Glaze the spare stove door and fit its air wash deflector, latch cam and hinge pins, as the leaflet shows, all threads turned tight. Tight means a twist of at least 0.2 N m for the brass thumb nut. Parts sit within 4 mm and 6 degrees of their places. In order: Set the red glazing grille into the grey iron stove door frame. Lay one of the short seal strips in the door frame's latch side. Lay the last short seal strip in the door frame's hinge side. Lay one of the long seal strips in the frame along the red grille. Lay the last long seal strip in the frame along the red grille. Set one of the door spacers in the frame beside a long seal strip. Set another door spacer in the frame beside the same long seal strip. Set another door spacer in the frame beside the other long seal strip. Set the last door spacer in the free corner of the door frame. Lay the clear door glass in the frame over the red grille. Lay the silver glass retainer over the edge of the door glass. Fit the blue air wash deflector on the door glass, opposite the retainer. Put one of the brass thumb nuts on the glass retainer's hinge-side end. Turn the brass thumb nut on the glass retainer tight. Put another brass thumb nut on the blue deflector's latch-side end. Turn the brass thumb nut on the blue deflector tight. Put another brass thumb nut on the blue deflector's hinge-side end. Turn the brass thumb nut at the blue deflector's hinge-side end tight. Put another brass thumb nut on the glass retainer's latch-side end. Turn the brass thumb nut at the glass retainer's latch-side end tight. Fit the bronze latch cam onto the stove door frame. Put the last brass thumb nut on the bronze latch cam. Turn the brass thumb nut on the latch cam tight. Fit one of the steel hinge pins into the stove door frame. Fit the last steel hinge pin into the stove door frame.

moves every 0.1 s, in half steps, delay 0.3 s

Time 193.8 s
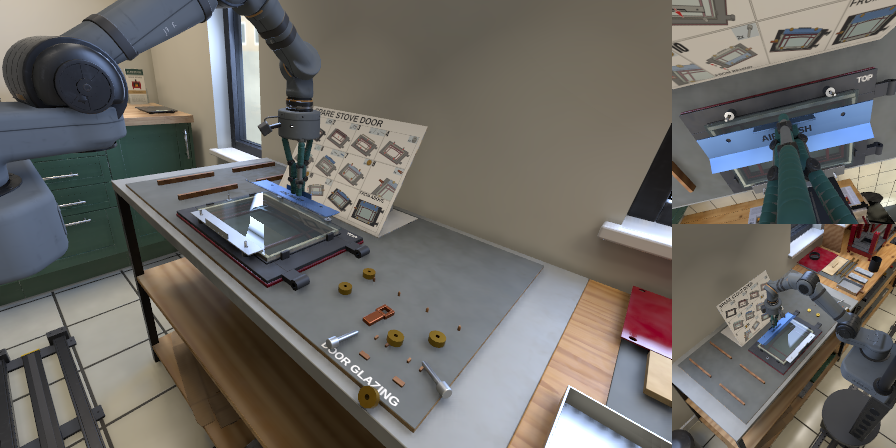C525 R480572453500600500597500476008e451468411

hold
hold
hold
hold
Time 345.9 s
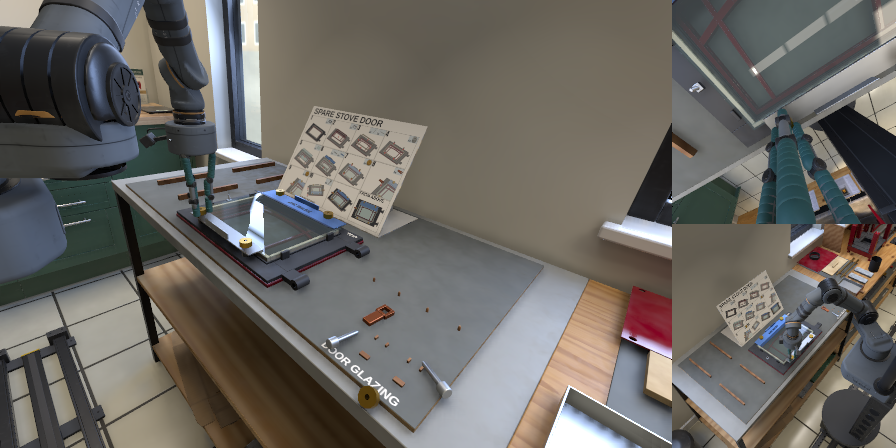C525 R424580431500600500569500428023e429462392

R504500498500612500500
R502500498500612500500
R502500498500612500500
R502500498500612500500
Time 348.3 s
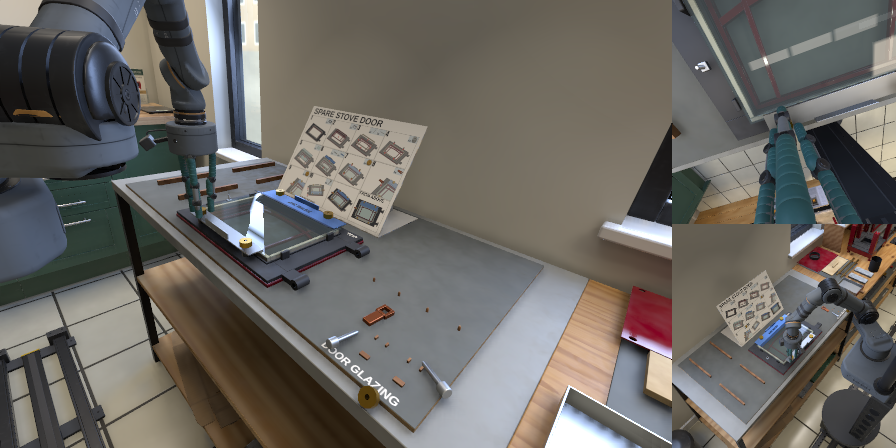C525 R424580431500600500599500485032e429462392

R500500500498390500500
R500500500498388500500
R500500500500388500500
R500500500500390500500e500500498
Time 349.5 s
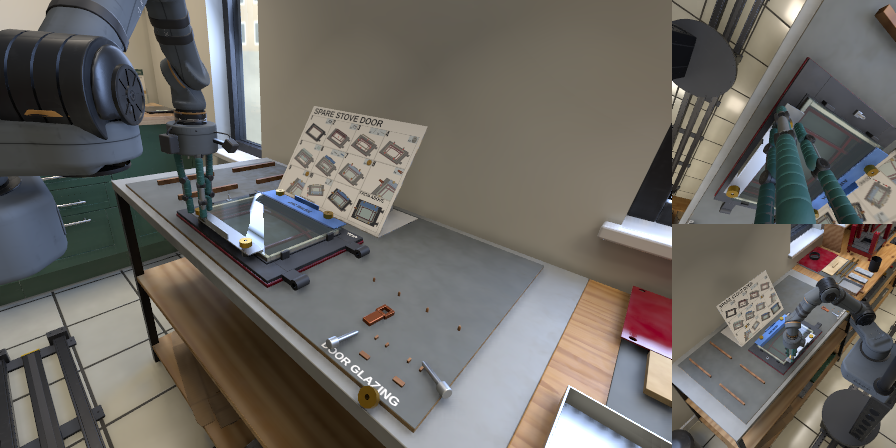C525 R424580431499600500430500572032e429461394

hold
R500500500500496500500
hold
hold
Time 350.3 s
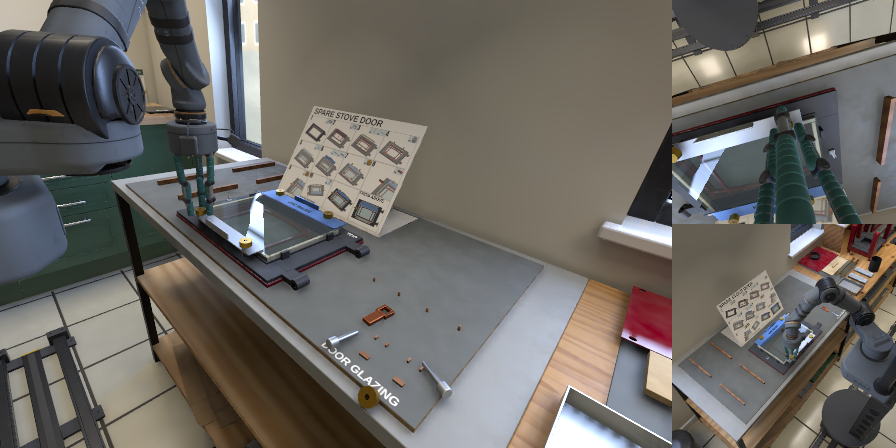C525 R424580431500600500409500541031e429460395

R502500502500612500500
R504500500500612500500
R504500500500614500500e504504496
R504500500500612500500
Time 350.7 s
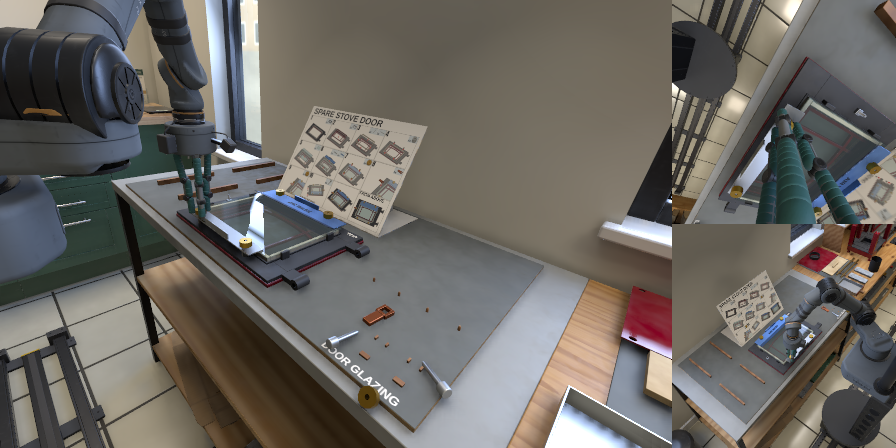C525 R424580431501600500468501595024e428461394

R504500500500612500500
R504500500500612500500
R504500500500612500500
R504500500500612500500e505506489
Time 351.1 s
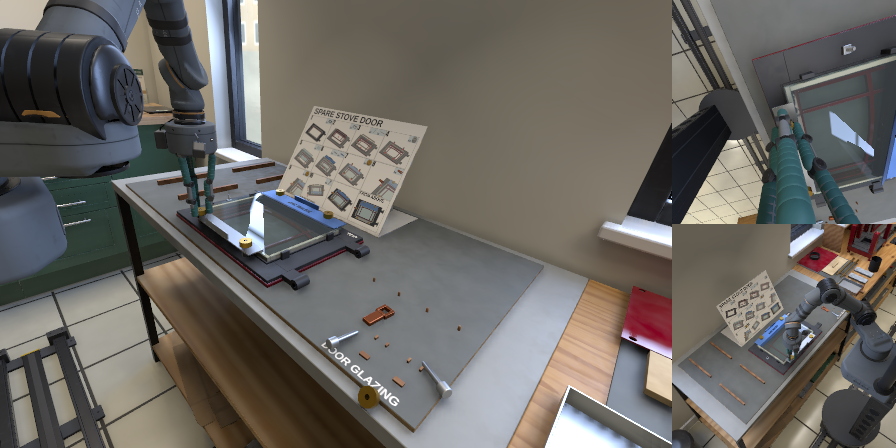C525 R424580431500600499549500587023e429462394

R504500500500612500500
R502500500500612500500
R502500500500612500500
R502500498500612500500
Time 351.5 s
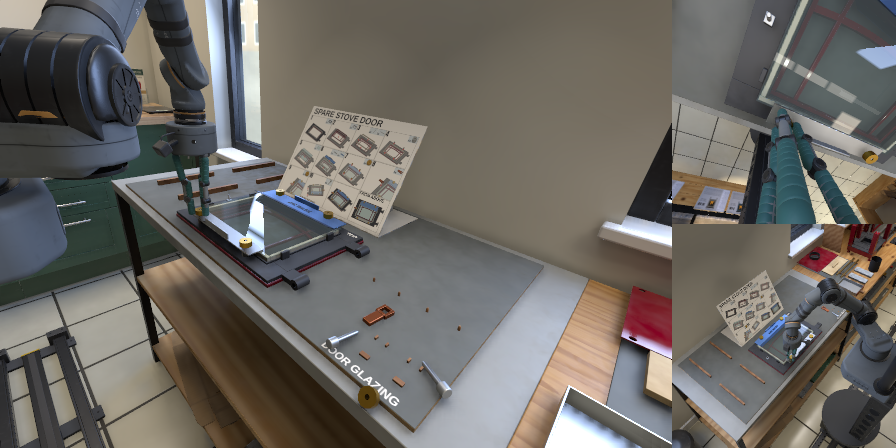C525 R424580431500600499597500523023e429463393

R502500498500612500500
R502500498500612500500
R502500500500612500500
R502500500500612500500
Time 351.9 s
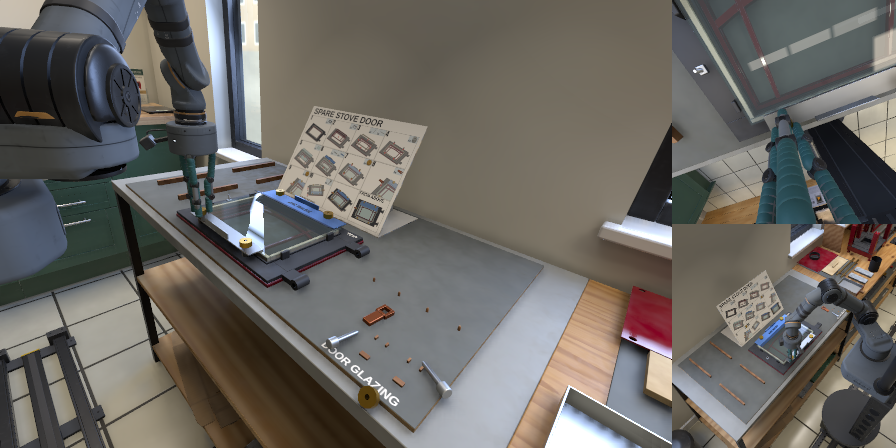C525 R424580431499600500583500444023e429463392

R502500500500612500500
R502500500500612500500
R502500500500612500500
R502500500500610500500
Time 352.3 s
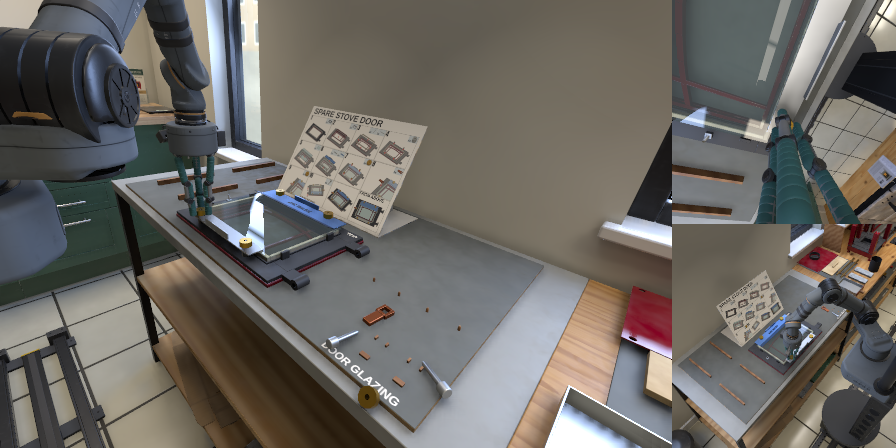C525 R424580431499600500514500401023e429463392

R502500500500610500500
R502500500500608500500
R502500500500584500500
R500500500500462500500
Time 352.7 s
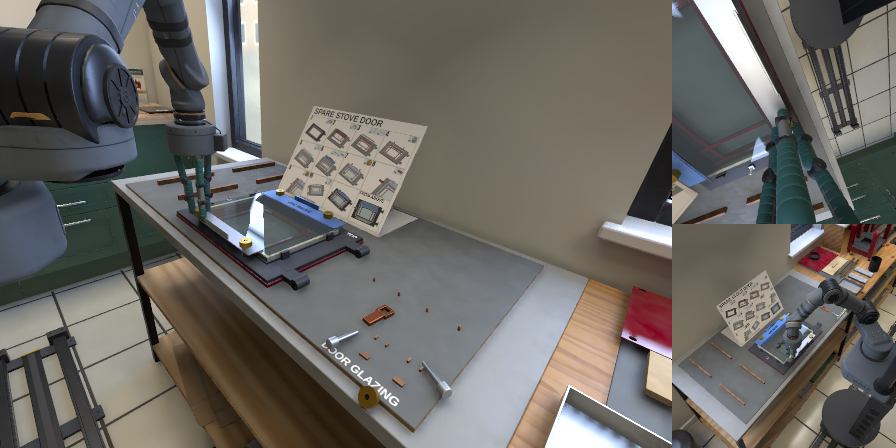C525 R424580431500600501437500422023e429463391

hold
hold
hold
hold
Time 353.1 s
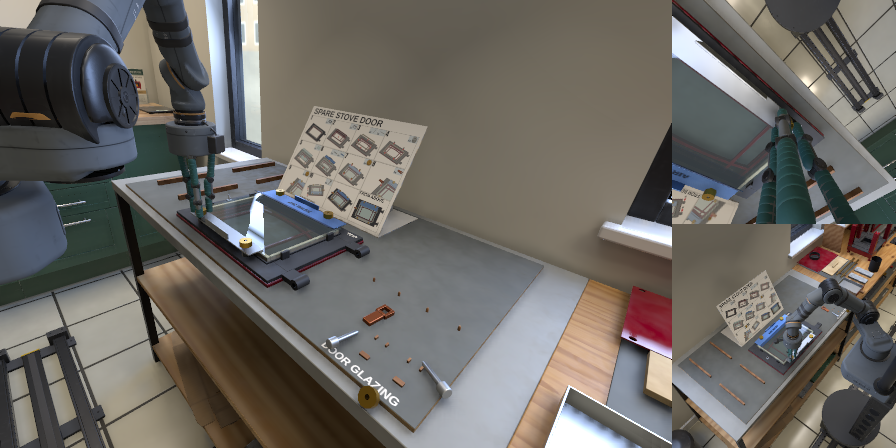C525 R424580431500600501434500425023e429463391

R502500498500508500500
R502500498500520500500
R502500498500528500500
R500500498500530500500
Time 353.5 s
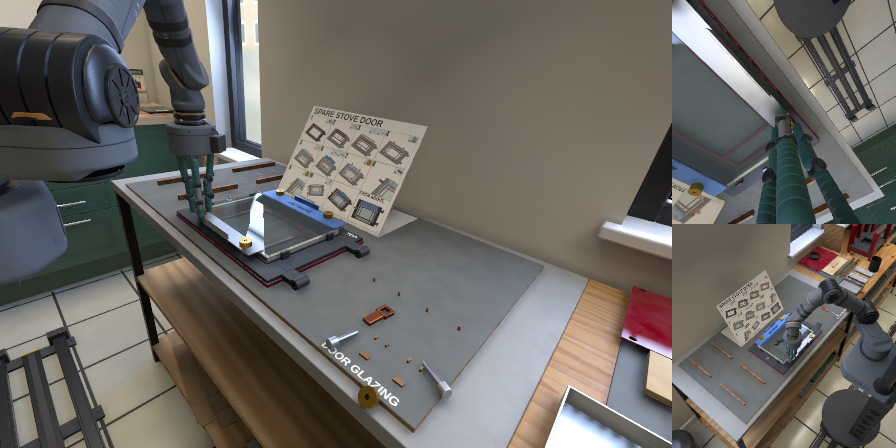C525 R424580431500600501434500425023e429463391

R500500500500494500500
hold
hold
hold
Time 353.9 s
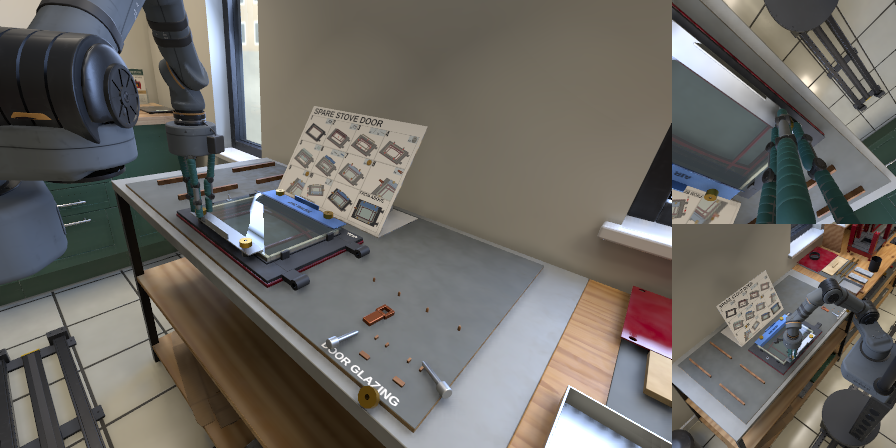C525 R424580431500600501427500432023e429463391

hold
R500500500500500500511
hold
hold
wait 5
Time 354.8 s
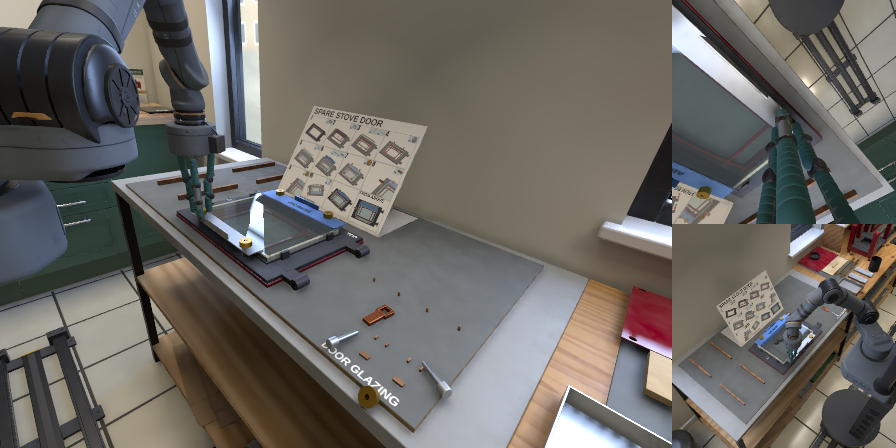C525 R424580431500600501429500429023e429463391

hold
hold
R506482495500504500500
R515466488500510500500
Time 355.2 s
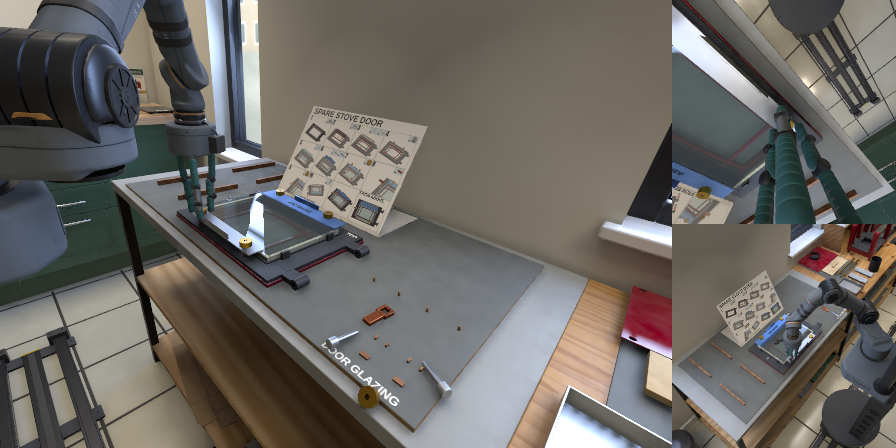C525 R424580431500600501429500429034e429463391

R541466470500520500500
R565474451500526500500
R580486437500528500500
R586496433498526500500
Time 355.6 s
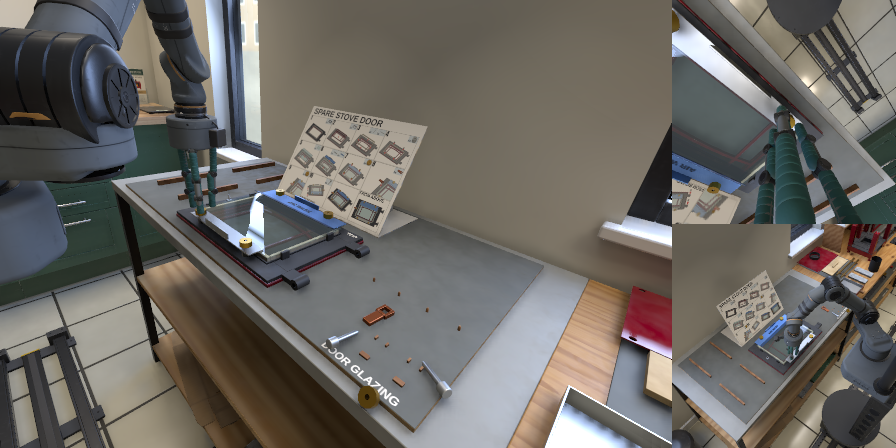C525 R428575428500600501424501435034e432459387

R586500433498524500500
R588500435498522498500
R588500433498522498500
R588500433498524500500
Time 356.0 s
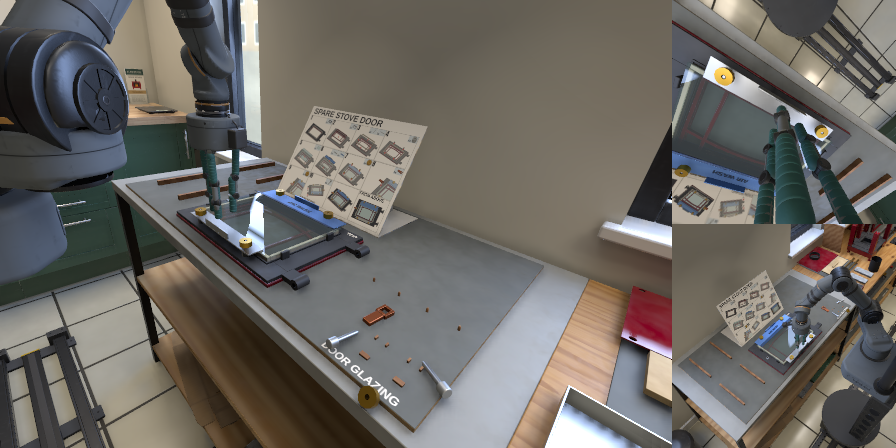C525 R446573414500600501413500451034e442455375

R586500433500530500500
R586500433500534498500
R588500433498534498500
R588500433498532500500
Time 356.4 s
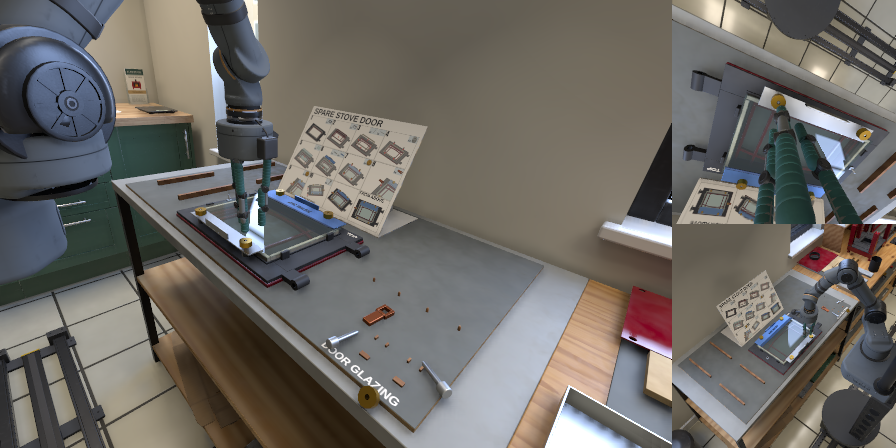C525 R465573400500600501405500468034e452454365

R588500433500530500500e543510447
R588500433500530498500
R585500431500530498500
R586500435500530498500
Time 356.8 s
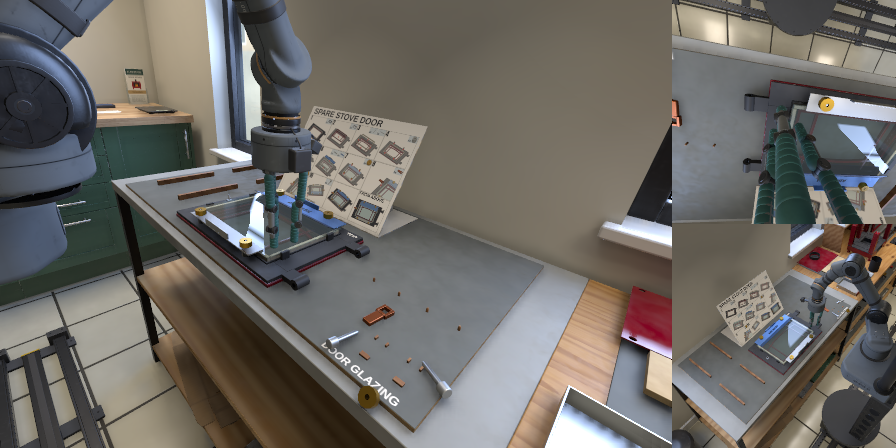C525 R481573388499600500401499489034e460454358

R586502435498530498500
R588500433498530498500
R587500431500530498500
R582504435500528498500
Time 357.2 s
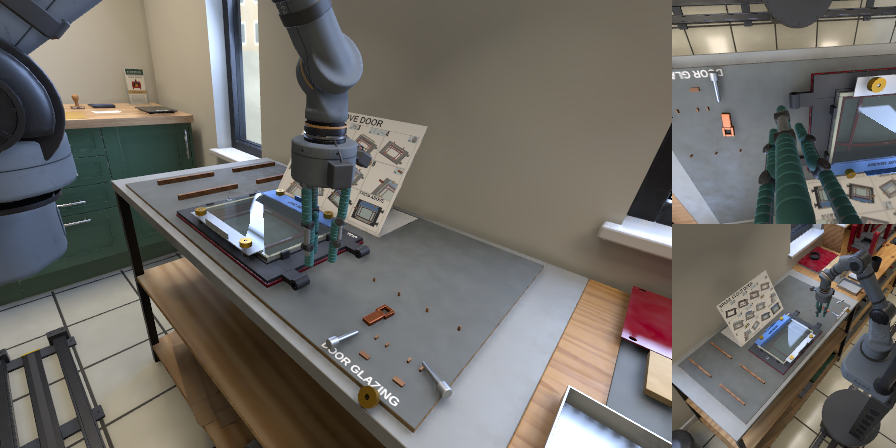C525 R503573372500600500401500515034e471457346

R563522451500522498500
R541538470500514498500
R521538486
R506528497
